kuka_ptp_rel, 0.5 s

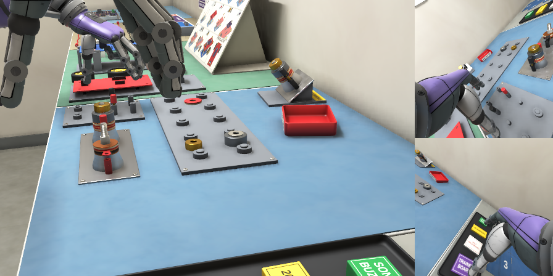R joints 45 118 17 118 107 -67 35, 450 -316 210, 0 0 -100, 100 0 0, 96, tips 15 -12 123, 21 106 124, 4 106 125, -13 107 122. L joints 136 92 -88 117 94 -58 -1, 484 351 69, 12 -1 -99, -90 43 -11, 96, tips 16 10 124, 23 -102 125, 6 -103 125, -10 -40 66. Torso joints 277. Base. Camera 457 -708 302, 20 92 -34, 97 -22 -4

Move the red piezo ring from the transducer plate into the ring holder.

L: PTP_REL {A1 -0.30, A2 -2.39, A3 1.61, A4 5.59, A5 -6.23, A6 -1.82, A7 12.60}
L: GRIP(71.1)
L: SET_thumb({thumb_x -0.4, thumb_y -18.4, thumb_z 1.3})
L: SET_index({index_x -0.5, index_y 14.4, index_z 0.8})
L: SET_middle({middle_x -0.1, middle_y 16.3, middle_z 0.1})
